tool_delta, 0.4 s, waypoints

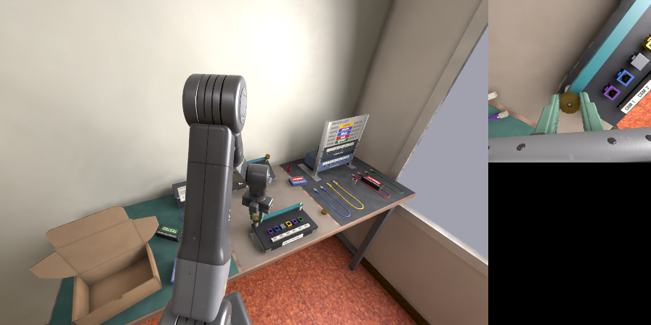R 50 649 531, 0 100 0, 89 0 -45, 27. Base. Camera 731, 0 57 82, 100 0 0

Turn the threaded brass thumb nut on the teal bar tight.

R500500500500500569473 B500500500
